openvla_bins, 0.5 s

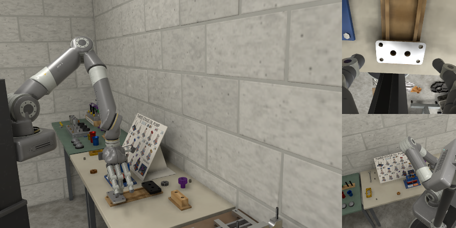R -244 304 1333, 3 98 21, 46 17 -87, 125, tips 0 -75 176, 30 125 157, 0 73 178, -30 124 157. Base. Camera 645, -3 -98 -21

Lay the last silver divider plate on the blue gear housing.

128 132 127 128 128 128 210 128 128 128 128 128 128 128 128 128 128 128 128 128 128 128
